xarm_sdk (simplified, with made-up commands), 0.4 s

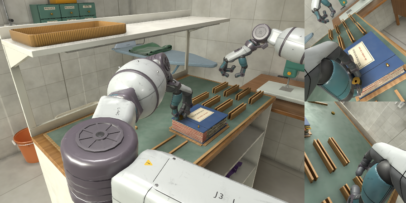R 928 -432 126, 1 0 -100, 75 66 0, 14, tips 24 34 133, 26 82 135, 9 54 93. L 826 10 87, 2 0 -100, -17 99 -1, 14, tips 22 -40 153, 34 -75 154, 8 -73 153. Base. Camera 236 527 519, 76 -49 -43, -55 -83 -2
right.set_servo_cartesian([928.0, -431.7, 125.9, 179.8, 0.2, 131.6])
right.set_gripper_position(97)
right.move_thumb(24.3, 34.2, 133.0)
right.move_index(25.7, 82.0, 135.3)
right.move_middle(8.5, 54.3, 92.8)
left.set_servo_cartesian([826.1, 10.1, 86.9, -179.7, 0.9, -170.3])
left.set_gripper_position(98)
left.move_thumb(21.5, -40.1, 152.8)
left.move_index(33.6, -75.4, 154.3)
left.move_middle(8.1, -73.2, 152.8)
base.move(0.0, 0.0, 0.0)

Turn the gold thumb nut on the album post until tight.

right.set_servo_cartesian([928.2, -432.0, 125.4, 179.8, 0.2, 131.6])
right.set_gripper_position(98)
right.move_thumb(24.6, 34.4, 133.3)
right.move_index(25.6, 81.9, 135.3)
right.move_middle(8.5, 54.3, 92.9)
left.set_servo_cartesian([826.7, 9.1, 87.7, -179.8, 0.3, -175.9])
left.set_gripper_position(2)
left.move_thumb(22.5, -54.8, 148.1)
left.move_index(32.1, -67.5, 152.2)
left.move_middle(8.1, -69.5, 151.9)
